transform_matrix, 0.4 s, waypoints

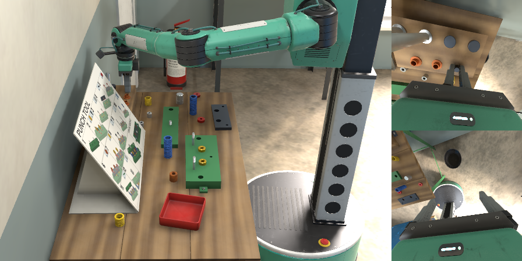R 478 -243 336, 0 0 -100, 0 -100 0, 110. L 718 106 68, -1 0 -100, 10 -99 0, 12. Base. Camera 346 1793 962, 6 -84 -53, -100 -8 2
right matrix: 1.000 0.000 -0.002 0.478 0.000 -1.000 0.002 -0.243 -0.002 -0.002 -1.000 0.336; gripper: 0.110
left matrix: 0.995 0.104 -0.006 0.718 0.104 -0.995 -0.003 0.106 -0.006 0.002 -1.000 0.068; gripper: 0.012
base: 0.000 0.000 0.000

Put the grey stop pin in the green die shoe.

right matrix: 1.000 0.000 -0.001 0.478 0.000 -1.000 0.001 -0.243 -0.001 -0.001 -1.000 0.336
left matrix: 0.995 0.103 -0.006 0.702 0.103 -0.995 -0.003 0.118 -0.006 0.003 -1.000 0.111; gripper: 0.000
base: 0.000 0.000 -0.001
